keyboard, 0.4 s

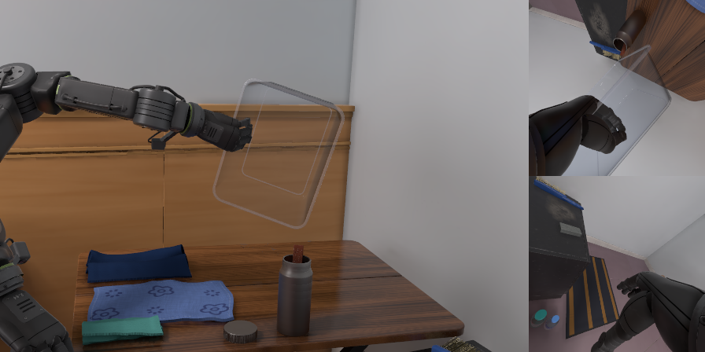R -247 402 651, 0 100 0, 93 0 -37, 81, tips 13 -10 103, 18 89 104, 3 90 105, -11 90 102, -24 88 86. L -40 169 1211, 47 -1 88, -79 -45 41, 0, tips 14 -36 103, 18 -45 104, 4 -43 105, -11 -42 102, -23 -42 92. Camera 1098, 1 21 98, 100 -5 0

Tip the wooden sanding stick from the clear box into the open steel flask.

L> d9 w66 k8 j1
